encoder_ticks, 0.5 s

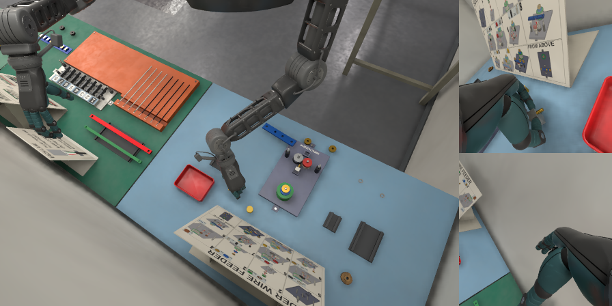R joints -30 59 47 129 66 -80 14, 405 -467 411, 0 0 -100, 100 0 0, 96, tips 15 -12 123, 21 106 124, 4 106 125, -13 107 122. L joints 22 -4 -59 64 -21 -79 92, 480 -33 21, 0 0 -100, -87 -50 0, 8, tips 17 -30 106, 18 -63 107, 7 -43 74, -10 -40 66. Torso joints 525. Base. Camera 751 64 974, -40 -12 -91, -6 99 -10
1703,2721,2584,3510,2803,1141,2209,96,15,-12,123,21,106,124,4,106,125,-13,107,122,2301,2003,1376,2780,1812,1153,3090,8,17,-30,106,18,-63,107,7,-43,74,-10,-40,66,525,0,0,2048

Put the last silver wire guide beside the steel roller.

1703,2721,2585,3510,2804,1141,2209,96,15,-12,123,21,106,124,4,106,125,-13,107,122,2301,2003,1376,2780,1813,1153,3090,2,18,-34,105,19,-57,106,7,-43,73,-10,-40,66,525,0,0,2048
